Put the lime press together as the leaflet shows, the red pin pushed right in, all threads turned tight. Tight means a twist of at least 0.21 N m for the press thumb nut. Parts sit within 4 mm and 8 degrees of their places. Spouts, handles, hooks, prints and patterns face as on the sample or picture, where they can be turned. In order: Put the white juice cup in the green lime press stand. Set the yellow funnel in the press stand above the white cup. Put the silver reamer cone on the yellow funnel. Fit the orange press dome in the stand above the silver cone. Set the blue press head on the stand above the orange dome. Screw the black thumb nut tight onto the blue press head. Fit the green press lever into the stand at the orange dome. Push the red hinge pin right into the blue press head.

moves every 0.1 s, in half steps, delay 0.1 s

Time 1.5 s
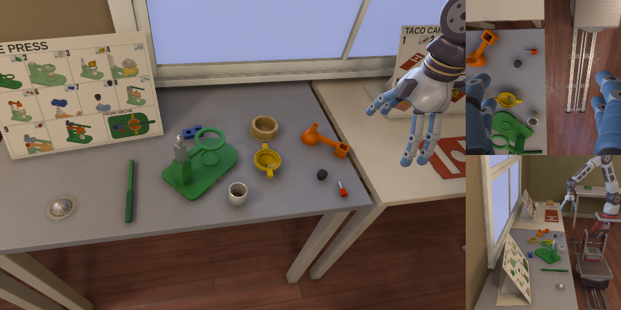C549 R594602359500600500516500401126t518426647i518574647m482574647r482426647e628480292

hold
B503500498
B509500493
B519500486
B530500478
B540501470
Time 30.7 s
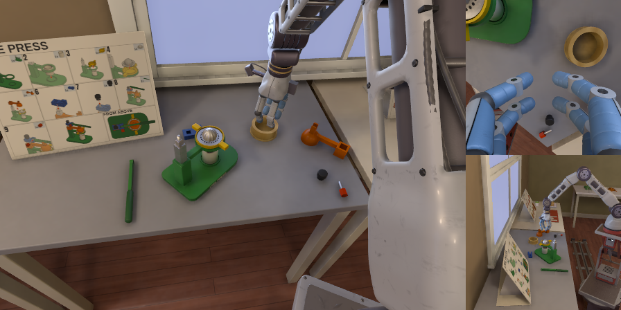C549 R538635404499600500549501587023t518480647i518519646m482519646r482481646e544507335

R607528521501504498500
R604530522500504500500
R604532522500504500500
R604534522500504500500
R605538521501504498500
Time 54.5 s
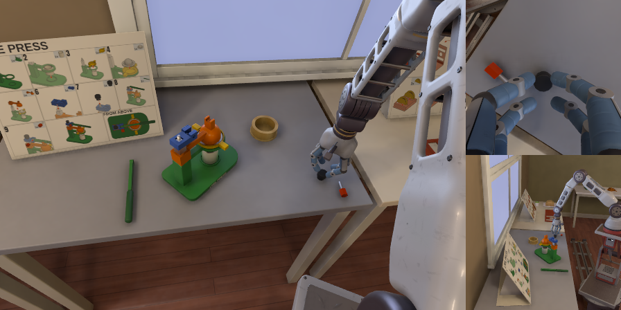C549 R581664382500600500419500558018t519483646i518517646m482517646r482483646e571517340

R500530500
R500526500
R500520500t500502500i500499500m500499500r500501500
R500510500t500505500i500496500m500496500r500504500
R500506500
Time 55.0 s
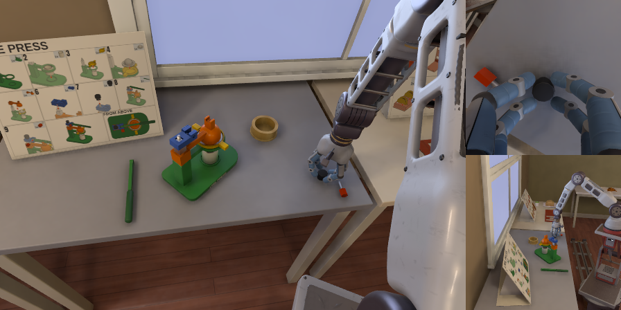C549 R581670382500600500419500558018t519483647i518517646m482517646r482483646e572521343

Rt500505500i500495500m500496500r500504500
R500504500t500505500i500495500m500496500r500504500
Rt500505500i500495500m500496500r500504500
Rt500499500i500498500m500501500r500504500
Rt500502499i500497499m500498499r500502499
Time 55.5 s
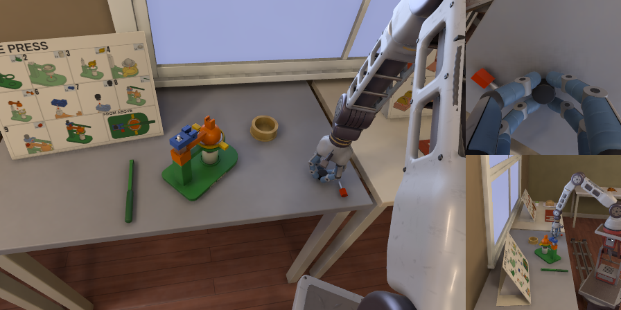C549 R581671382500600500419500558005t519490647i518511647m482512647r482488646e572522344

Rt500507497i500491496m500491496r500508496
Rt500511495i500485493m500485494r500513494
R498494499500498500500t500508497i500489495m500488496r500510496
R496480501500494500500m500490496
R484460499500482500500
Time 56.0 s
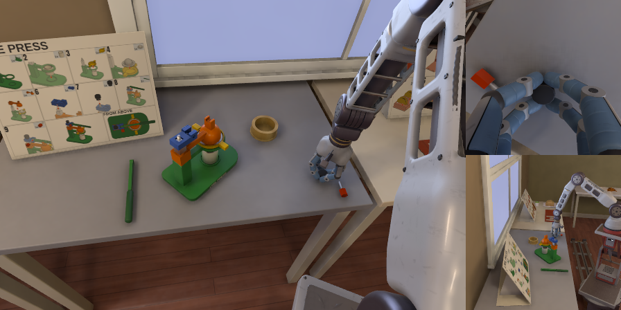C549 R581671382500600500419500558000t519493646i518509646m482510646r482490646e572522344

R465442497500466500500
R443428495500450500500
R420426494500438500500
R406430491500432500500
R398436491497430501500
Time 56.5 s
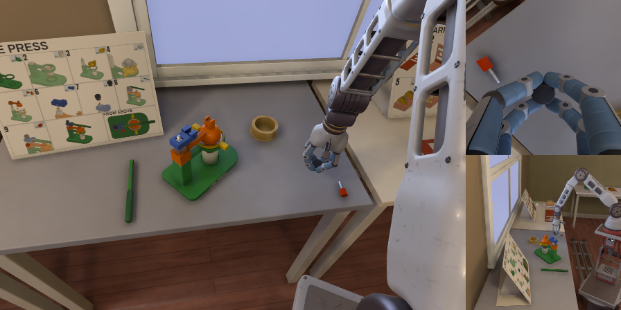C549 R570657381500600501404500529000t519493646i518509646m482510646r482490646e563510337

R396438490497430501500
R394440492499432502500t499507497i500490496m500490496r500510496
R392444489500432500500
R392446489500432500500
R390448490500432500500
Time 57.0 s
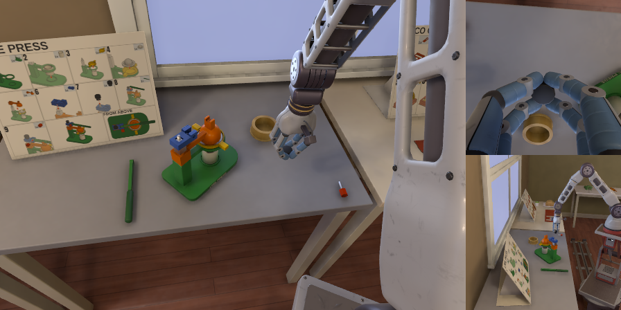C549 R544641379500600500405500469000t519493646i518509646m482510646r482490646e547499328

R392448491499432502500
R390450490499432502500
R390452490499432502500
R388454490499432502500
R387456492499430502500
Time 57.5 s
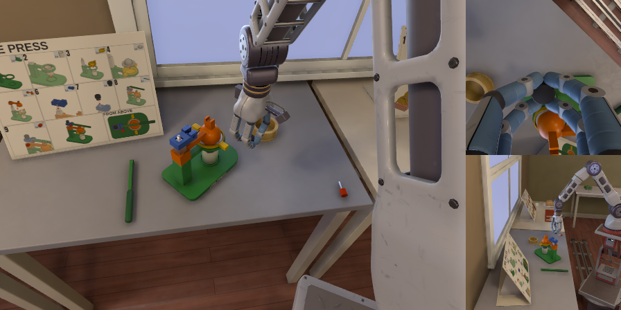C549 R517629377500600500439500421000t519493646i518509646m482510646r482490646e533493318

R386458489500428500500
R386464489500424500500
R390472490499424502500
R400484491499424502500
R421496492499434502500
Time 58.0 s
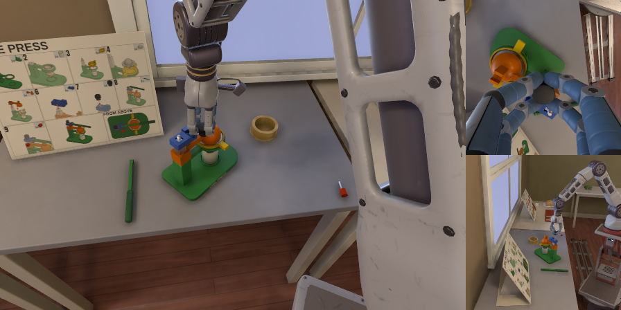C549 R486618374500600499505499400000t519493646i518509646m482510646r482490646e518493312

R447504494502450501500
R473506498501472503500t500506497m500491496
R487504500499488502500
R497502501
R500502500500500500500
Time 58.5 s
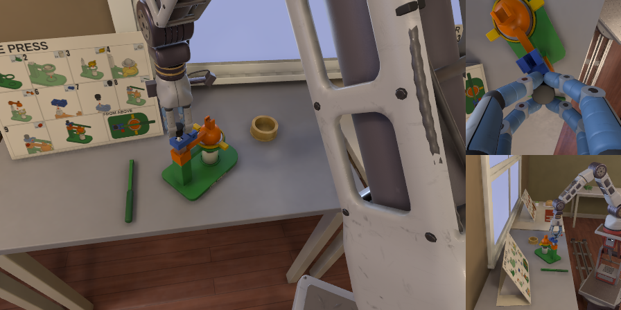C549 R476619373499600500535500406000t519493646i518509646m482510646r482490646e514494312

R502500501
R502500501
R502502501
R500508500
R500510500
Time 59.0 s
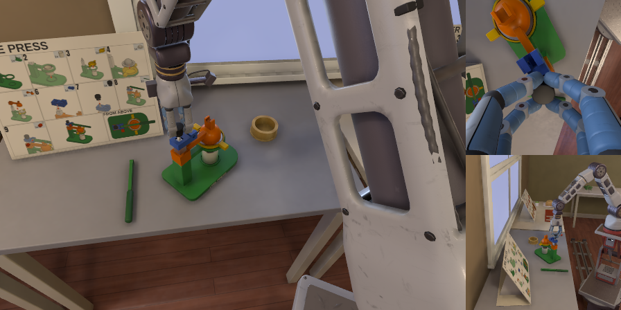C549 R476619373499600500535500406000t519493646i518509646m482510646r482490646e514494312

R500512500
R500512500
R500512500
R500512500
R500510500
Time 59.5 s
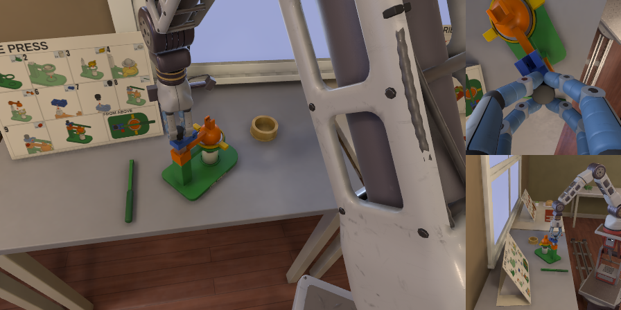C549 R476622373499600500535500406000t519493646i518509646m482510646r482490646e513496313

hold
R500500500t499507497i500489495m500489495r500511495
Ri500488495m500488495r500512495
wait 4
R500500500500524500500t499506497i500490496m500490496r500510496
R500500500500550500500
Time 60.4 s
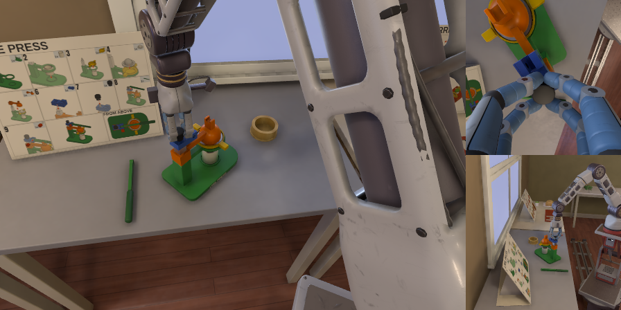C549 R476623373499600500534500406000t519493646i518508646m482510646r482491646e513496314

R500500500500582500500
R500502500498606499500
R500502500498618499500
R500500500498622499500t500508497i500489495m500488495r500511495
R500500500501622498500t500509496i500487494m500487494r500513494
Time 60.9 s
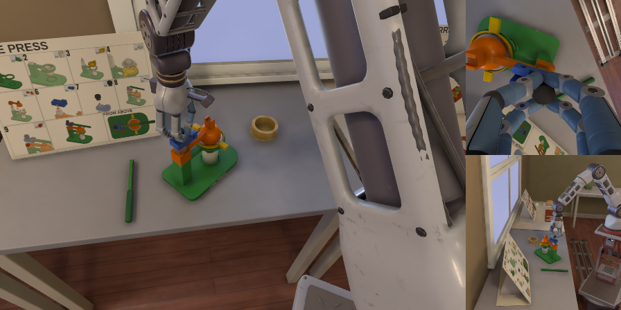C549 R476623373499600499456499410000t519493646i518508646m482510646r482491646e513496314

R502502501501622498500t500510495i500485493m500485493r500514493
R502502501500622500500
R502500501500622500500r500514494
R500500500498622499500t499509496
R500500500498622499500
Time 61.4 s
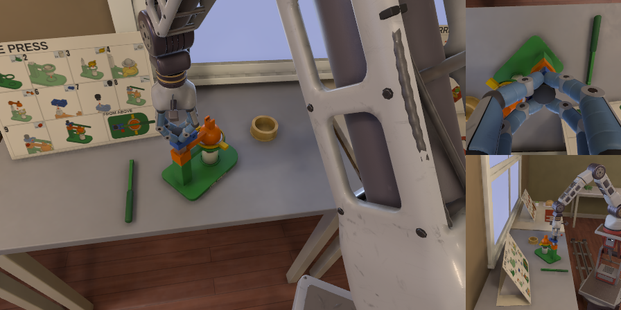C549 R476623373500600500400500494000t519494645i518508646m482509645r482491645e513496314

R502500501500622500500
R502500501500622500500
R501500503500622500500
R501500503500622500500
R502500501500622500500
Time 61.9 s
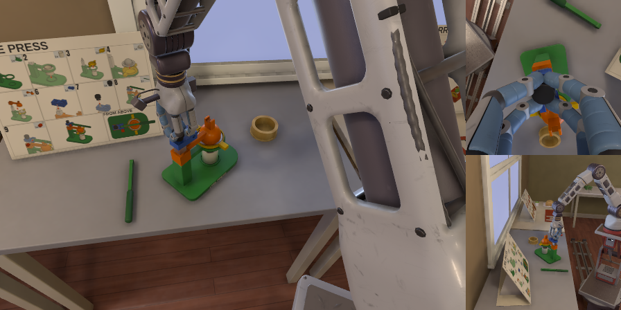C549 R476623373500600500446500584000t519494646i518508646m482509645r482492645e513496314

R502500501500622500500
R502502501500622500500
R502502501500622500500
R502500501498622499500
R502500501498622499500
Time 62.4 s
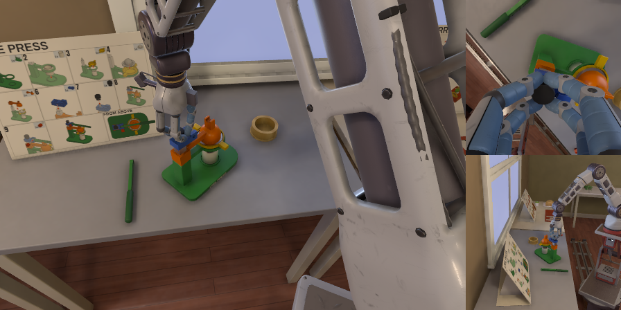C549 R476623373499600500546500589000t519493646i518508646m482509645r482491645e513496314

R502502501500622500500
R502502501500622500500
R502500501500622500500
R502502501498622499500
R500502500501620498500
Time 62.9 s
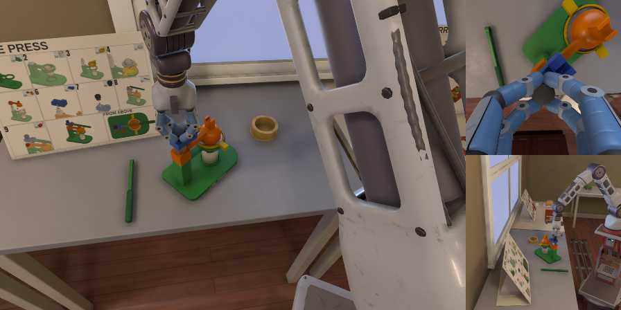C549 R476623373499600500600501504000t519493646i518507646m482509645r482491646e513496314

R500502500499618497500m500486494
R500500500500598500500t499503497i500493496m500493496r500507496
R502500501500572500500t499491500i500507500m500506500r500494500
R502500501500530500500t500483501i500516501m500514501r500485501
R500500500500494500500t500483501i500518501m500516501r500484501
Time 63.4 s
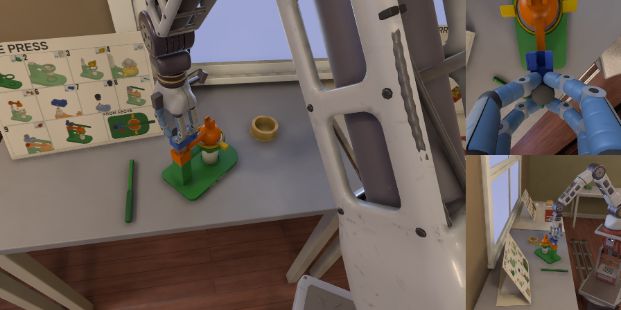C549 R476623373500600500571500430005t519489645i518510645m482511645r482489645e513496314

R500500500500464500500t500489501i500514501m500513501r500486501
R500500500500442500500t500497500i500505500m500505500r500495500
R499500502500412500500
R500500500500388500500t500501500i500499500m500499500r500501500
R500500500500374500500t500504500i500496500m500496500r500504500
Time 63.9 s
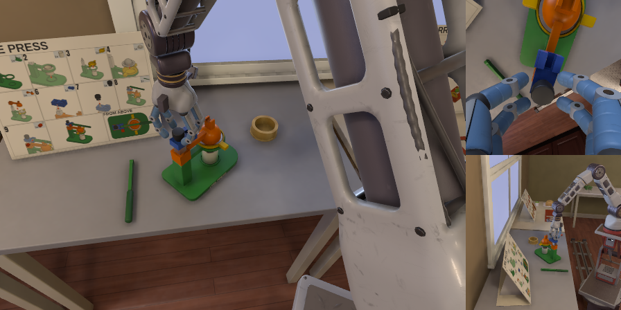C549 R476623373500600500596500471034t519475646i518525646m482525646r482474646e513496314

R500500500500372500500t500504500i500496500r500504500
R500500500501370503500t500504500i500496500m500496500r500504500
R500500500501370503500t500504500i500496500m500496500r500504500
R500500500500372500500t500504500i500496500r500504500
R500500500500372500500t500503500i500496500m500496500r500504500
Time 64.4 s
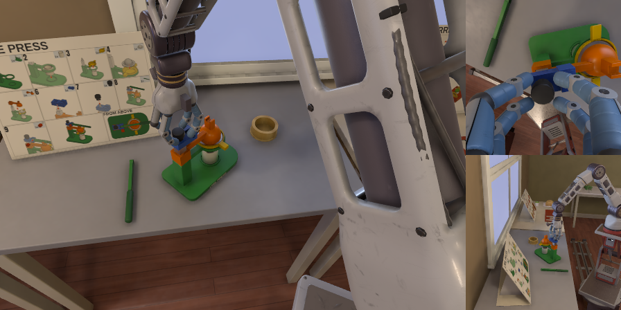C549 R476623373499600500569501573023t519481646i518520646m482520646r482480646e513496314

R500500500500372500500t500503499i500496499m500496499r500504499
R500500500502370501500t500501500i500499500m500500501r500500501
R500500500502370501500i500499500m500500501r500501500
R500500500500372500500t500504499i500494498m500494498r500507498
R500500500500372500500t500500501i500500501m500499500r500501500
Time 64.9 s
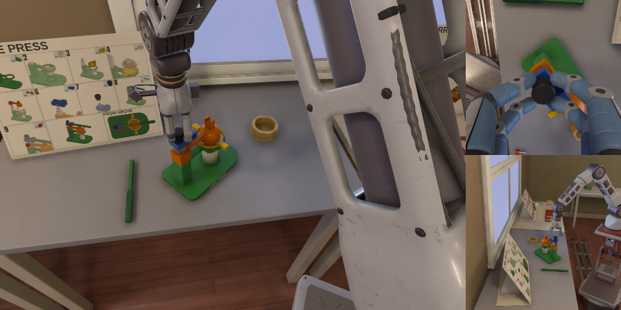C549 R476623373499600500455500589015t519485646i518515646m482516646r482484646e513496314

R500500500500370500500t500499501i500501501
R501500498500370500500
R500500500500372500500
R500500500500372500500
R500500500500372500500
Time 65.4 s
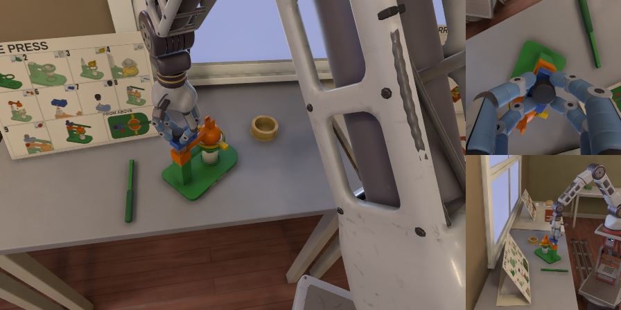C549 R476623373500600500401500511016t519484647i518516647m482516646r482484646e513496314

R500500500502370501500
R500500500502370501500
R500500500500372500500
R500500500500372500500
R500500500500370500500
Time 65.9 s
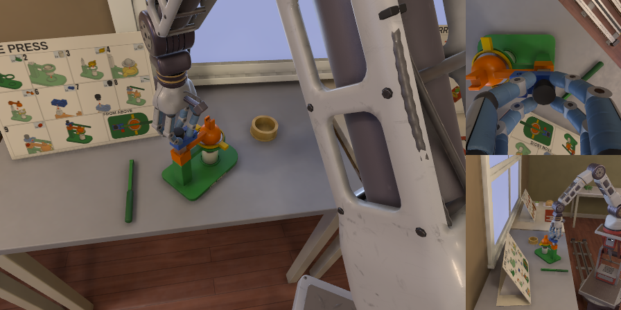C549 R476623373500600500446499416016t519484647i518516647m482516647r482484646e513496314

R500500500502374501500t500502500i500498500m500498500r500501500
R499500502500396500500t500506500i500495500m500495500r500505500
R500500500500424500500
R500500500500458500500t500506500i500495500m500495500r500505500
Rt500506500i500495500m500501500r500505500
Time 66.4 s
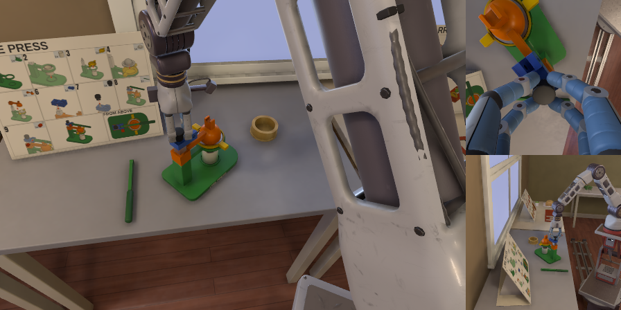C549 R476623373500600500531500405007t519489647i518512647m482513647r482487647e513496314

Rt500501499i500498499m500499499r500502499
R500500500500500500500t500505497i500493497m500493497r500507497
Rt500508495i500487494m500486495r500513494
Ri500489495m500488496r500512495
R500500500500512500500i500489495m500489496
R500500500500534500500i500489495m500489495r500511495
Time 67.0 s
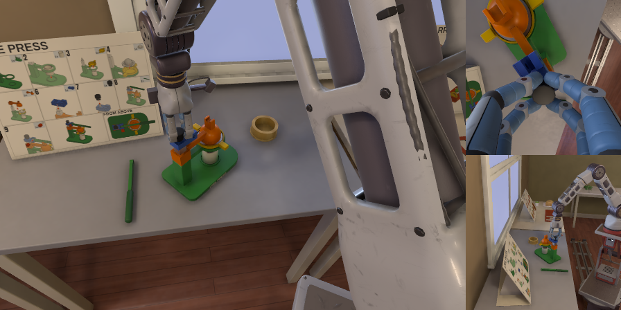C549 R476623373500600500534500406001t519492646i518509646m482510646r482490646e513496314

R500500500500566500500t499508497r500512495
R500498500500596500500i500489495m500488495
R500498500500614500500i500488495
R500500500500620500500t499508496i500487494m500487494r500513494
R500500500498620499500t499509495i500486493m500485493r500515493
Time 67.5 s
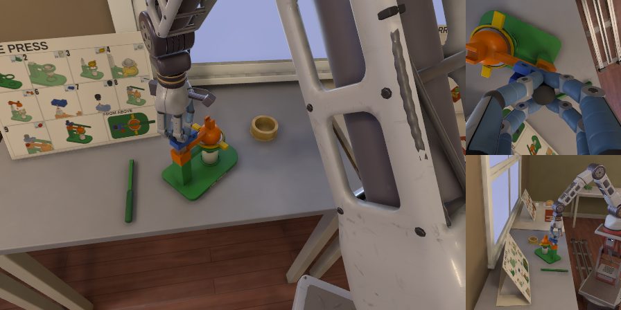C549 R476623373499600500464500407000t519493646i518508646m482510646r482490646e513496314

R500500500498620499500i500485493
R502498501498622499500t499510496
R500498500500622500500m500485493r500515493
R500498500500622500500
R500498500500622500500
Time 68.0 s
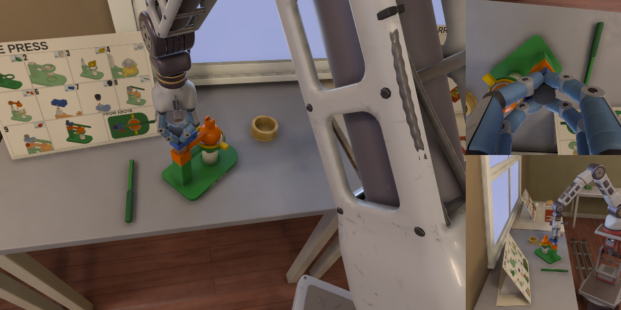C549 R476624373499600500401499484000t519494646i518508646m482510646r482491646e513496314

R501500503498622499500
R501500503498622499500
R501498503500622500500
R502498501500622500500
R502498501500620500500
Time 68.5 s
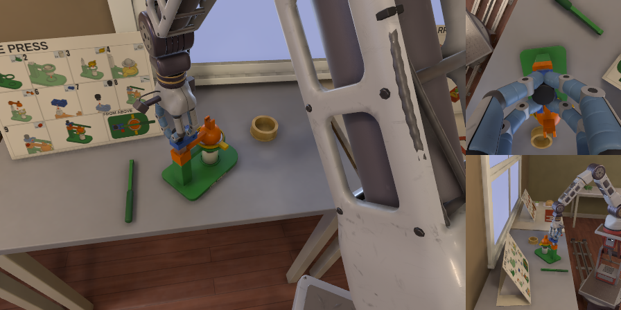C549 R476624373499600500437500578000t519494646i518508646m482509646r482491646e513496314

R502500501498620499500
R502498501500622500500
R502498501500622500500
R502498501500622500500
R502498501498622499500
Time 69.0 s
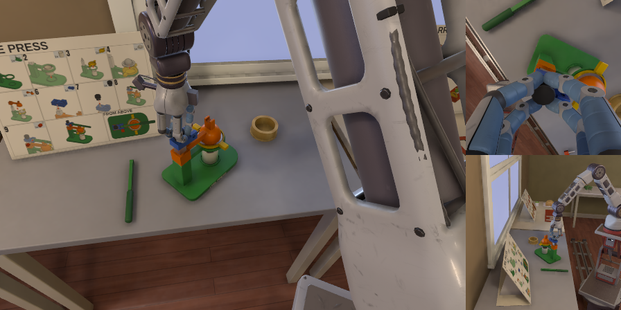C549 R476624373499600500536500593000t519493646i518508646m482509646r482491646e513496314

R502498501498622499500
R502498501500622500500
R502498501500622500500
R502498501500622500500
R502498501498622499500
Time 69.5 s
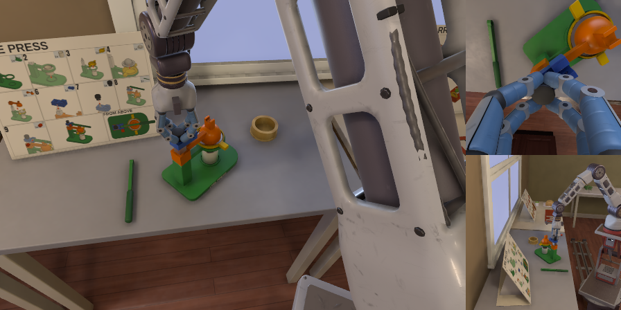C549 R476624373499600500600501504000t519493646i518508646m482509646r482491646e513496314

R500498500498620499500
R500498500498608499500t499508496i500488494m500487494r500513494
R500498500501586498500t499497499i500499498m500498498r500502498
R500498500501552498500t499486500i500512500m500510500r500489500
R500498500500512500500t500483501i500516501m500514501r500485501
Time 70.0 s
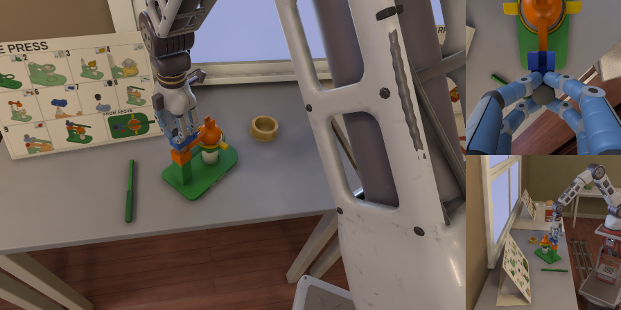C549 R476624373500600500574500432002t519491646i518509645m482511646r482489646e513496314

R500498500500478500500t500484501i500517501m500515501r500485501
R500500500500452500500t500493501i500510501m500509501r500492501
R500500500500426500500t500499500i500503500m500503500
R502500501500398500500
R500500500500380500500t500504500i500497500m500497500r500504500
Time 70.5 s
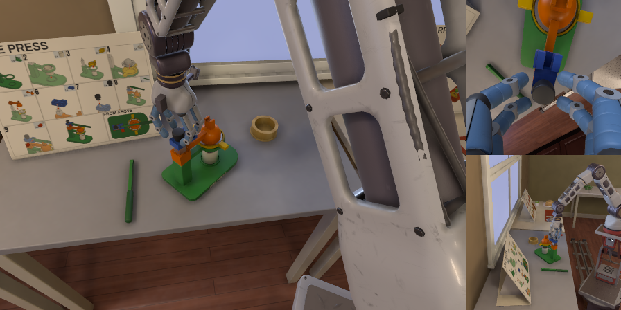C549 R476623373500600500592500462034t518475647i518525646m482525646r482475647e513496314

R500500500500374500500t500505500i500496500m500495500r500505500
R500500500500372500500t500505500i500496500r500506500
R501500498500370500500t500505500i500496500m500495500r500505500
R501500498499370502500t500504500i500496500m500495500r500504500
R500500500499372502500i500496500
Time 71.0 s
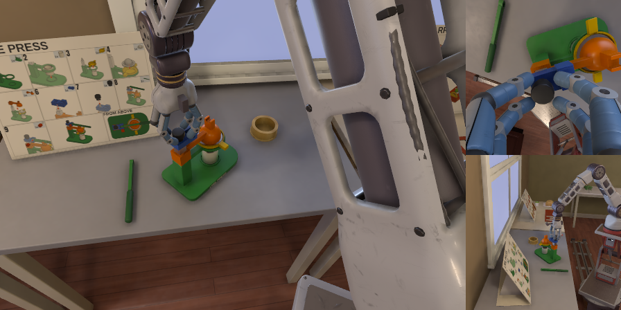C549 R476623373500600500576500565022t518482647i518520646m482519646r482481647e513496314

R501500503500372500500t500504499i500496499m500496499r500506498
R500502500502372501500t500501500i500498500m500499500r500501500
R500500500502370501500t500499500
R500500500500370500500
R500500500500370500500t500499500
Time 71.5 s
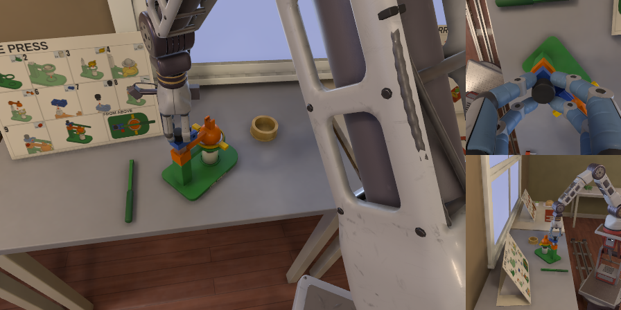C549 R476623373500600500475500597017t518484647i518517646m482516646r482484647e513496314

R500500500500372500500
R500500500500372500500
R500500500500372500500
R500500500500372500500
R500500500500370500500
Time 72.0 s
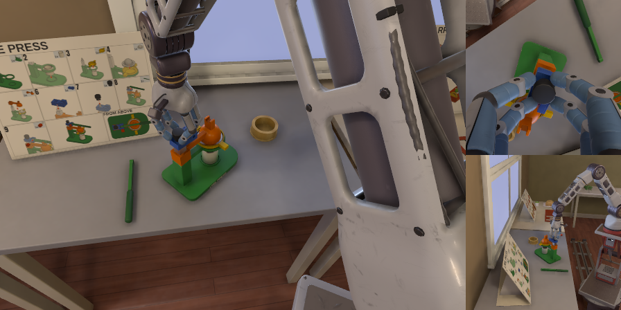C549 R476624373500600500402500521017t518483647i518517646m482516646r482484647e513496314

R500500500500370500500
R500500500500370500500
R500500500500372500500
R500500500502372501500
R500500500502372501500
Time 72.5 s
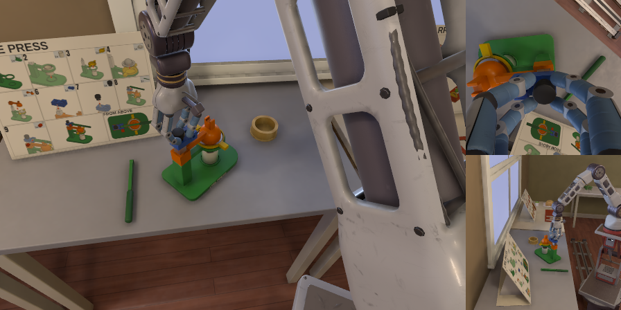C549 R476624373500600499438500421017t518483647i518517646m482516646r482484647e513496314

R500498500500370500500
R500500500500384500500t500503500i500497500m500497500r500504500
R500500500500408500500t500505500i500496500m500496500r500505500
R500500500500440500500t500505500i500496500m500495500r500505500
R500500500500472500500t500505500i500496500m500495500r500503500
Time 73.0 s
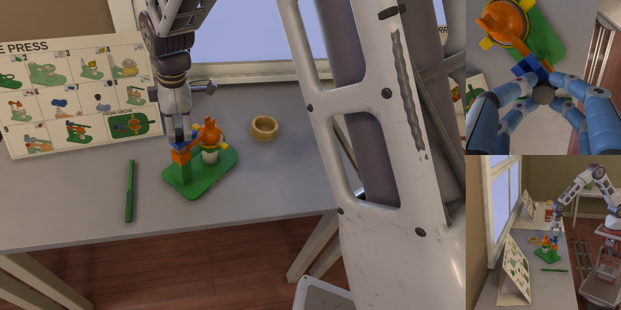C549 R476623373500600500528500404011t518487647i518514646m482514647r482487647e513496314

Rt500505500i500496500m500501500r500500499
Rt500500499i500495500
R500502500t500499499i500495500
Rt500504499i500497499m500495499r500504499
Rt500509497i500492495m500489496r500511496
R500500500500512500500t500512495i500486492m500483493r500517493
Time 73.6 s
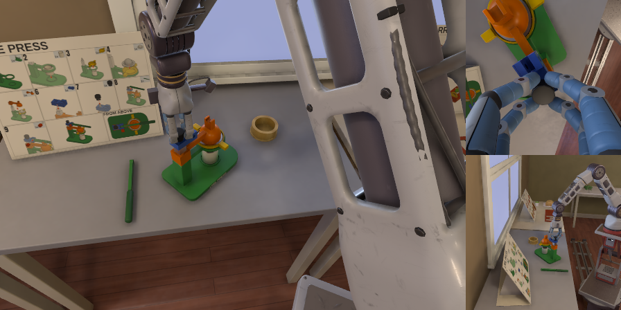C549 R476624373500600500535500406004t519489646i518509647m482513647r482487646e513496314

R500500500500534500500t500510496i500488494m500486494r500514494
R500498500500566500500t500506498i500491497m500489496r500511496
R500498500500594500500r500510496
R500498500500614500500
R500498500500620500500t499507497i500490495m500488495r500511495
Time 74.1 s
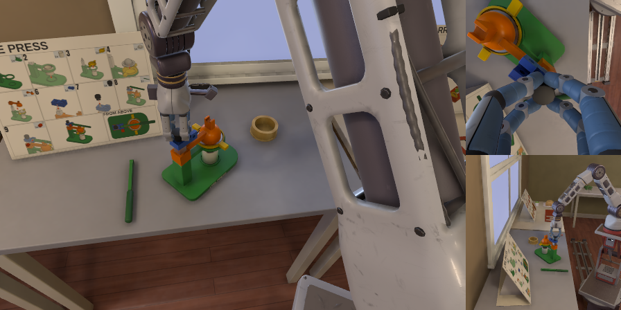C549 R476624373500600500495500400000t519493646i518508646m482511646r482490646e513496314

R500500500498622499500t499508496i500489494m500486494r500513494
R499500502498622499500t499509495i500487493m500485493r500514493
R499498502500622500500i500487493m500484492r500515493
R499498502500622500500t500509496i500486494m500484493
R499498502500622500500
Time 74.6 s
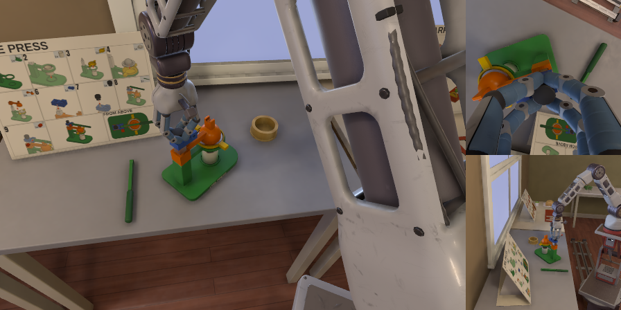C549 R476624373500600500411500454000t519494645i518508645m482510646r482490645e513496314

R501498503500622500500
R501498503500620500500
R501498503500622500500
R501498503500622500500
R502498501500622500500
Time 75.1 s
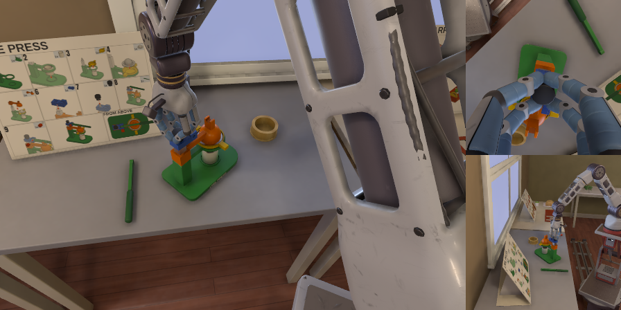C549 R476624373499600500416500554000t519494646i518508646m482510646r482491645e513496314

R502498501500622500500
R502498501498622499500
R502498501498622499500
R502498501500622500500
R502498501501622498500
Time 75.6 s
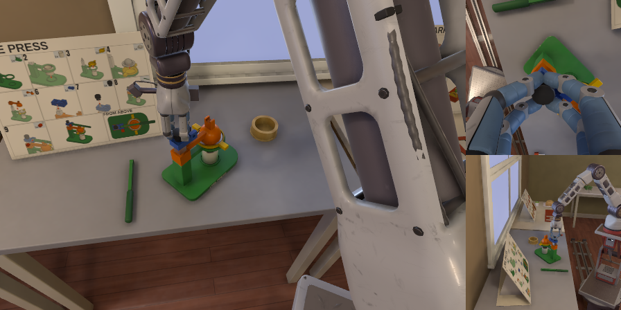C549 R476624373499600499506501600000t519494646i518507646m482510646r482490646e513497314

R502498501500620500500
R502498501500620500500
R502498501500622500500
R502498501498622499500
R502498501498622499500
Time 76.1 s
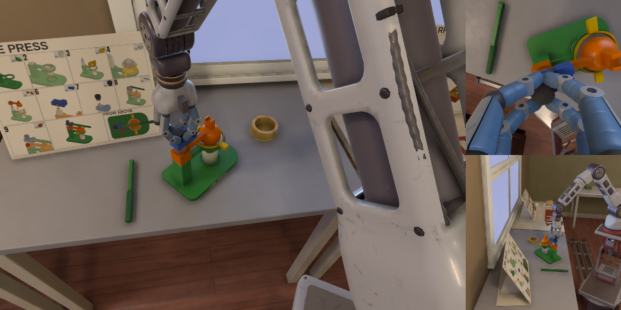C549 R476624373499600500589501545000t519494646i518507646m482509646r482490646e513496314

R500498500500622500500
R500496500501622498500
R500496500500608500500t499507496i500489494m500487494r500513494
R500498500500586500500t499497499i500500498m500498498r500502498
R500496500500552500500t499486500i500513500m500510500r500490500
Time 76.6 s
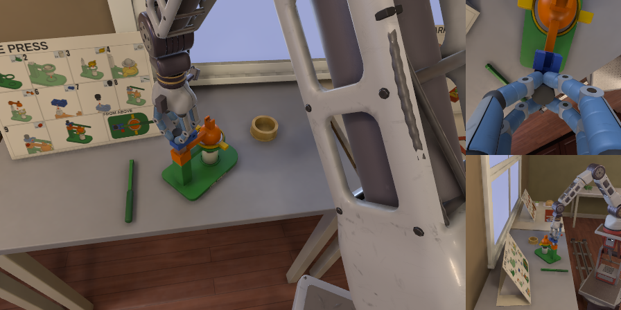C549 R476624373500600500585500447000t519494646i518507646m482510646r482490646e513496314

R500496500500512500500t500483501i500517501m500514501r500486501
R500496500500478500500t500484501i500518502m500515501r500485501
R500502500500454500500t500493501i500509501m500508501r500491501
R500502500500430500500m500503500r500497500
R500502500500404500500t500501500
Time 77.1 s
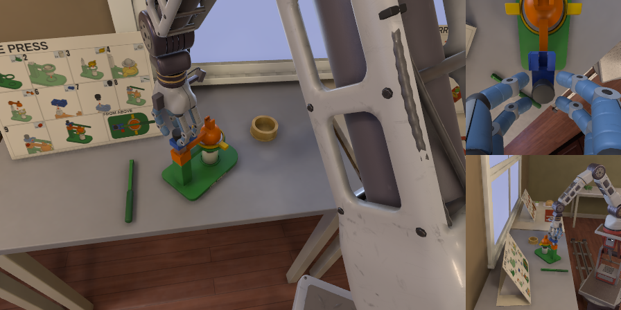C549 R476623373500600500581500442034t519475646i518525646m482525647r482475646e513496314

R501500498500386500500t500503500i500497500m500496500r500504500
R500500500500378500500t500505500i500495500m500495500r500505500
R500500500500378500500t500505500m500495500
R500500500500378500500t500505500i500495500m500495500r500505500
R500500500500378500500t500504500i500495500m500496500r500505500
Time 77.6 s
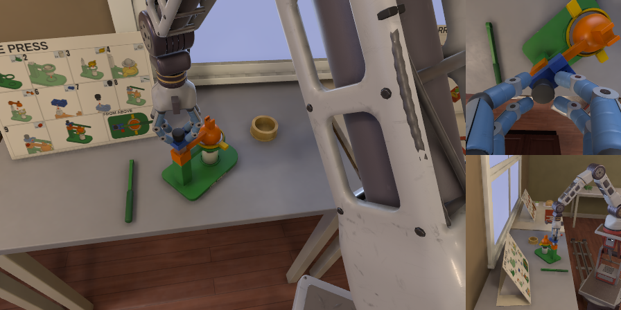C549 R476624373500600500591500541025t519480647i518521646m482520647r482479646e513496314

R500500500500378500500t500503499i500495499m500495499r500505499
R500500500500378500500t500501500i500499500m500499500r500501500
R500500500500376500500t500502499i500498499m500497499r500502499
R500500500499376502500t500506498i500492497m500492497r500508497
R500500500499378502500t500500501i500500501m500501500r500500501
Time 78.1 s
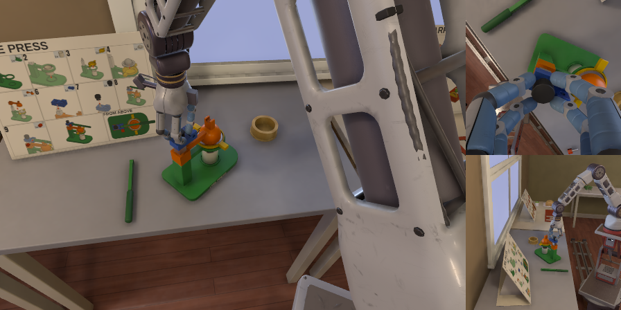C549 R476623373500600500519500598017t519484646i518516646m482516646r482484646e513496314

R502500501502378501500t500498501m500503501
R500500500502378501500r500496502
R500500500500378500500
R500500500500378500500
R500500500500376500500
